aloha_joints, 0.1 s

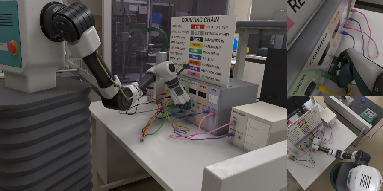R joints 29 5 79 -19 -91 126, 577 -347 886, 60 13 -79, -38 -82 -42, 2, tips 19 34 107, 19 57 108, 6 45 63, -10 43 56, -22 42 51. Torso joints 380. Base. Camera -536 -775 1266, 82 50 -27, 52 -85 3
[0.511, 0.085, 1.376, -0.326, -1.581, 2.196, 0.03, 0.019, 0.034, 0.107, 0.019, 0.057, 0.108, 0.006, 0.045, 0.063, -0.010, 0.043, 0.056, -0.022, 0.042, 0.051, 0.380, 0.000, 0.000, 0.000]

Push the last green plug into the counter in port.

[0.521, 0.087, 1.359, -0.325, -1.573, 2.199, 0.00, 0.020, 0.040, 0.104, 0.020, 0.051, 0.105, 0.006, 0.045, 0.063, -0.011, 0.043, 0.055, -0.021, 0.041, 0.051, 0.380, 0.000, 0.000, 0.000]
